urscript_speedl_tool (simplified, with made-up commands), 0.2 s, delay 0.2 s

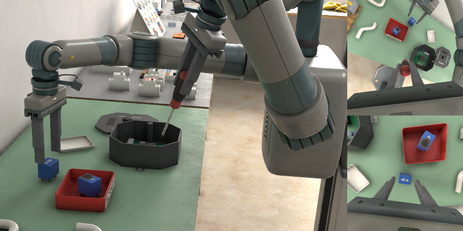R -300 595 1306, 0 100 0, -31 0 -95, 70. L 40 389 1282, -29 94 18, -41 -29 86, 28. Base. Camera 1512, 2 34 94, 100 -5 0

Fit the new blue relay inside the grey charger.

right: speedl(in_tool([0.000, 0.001, 0.103, 0.00, 0.00, 0.00]), a=5)
right: rq_move(115)
left: speedl(in_tool([0.000, 0.000, 0.000, 0.00, 0.00, 0.00]), a=5)
left: rq_move(255)
set_base([0.000, 0.000, 0.00])
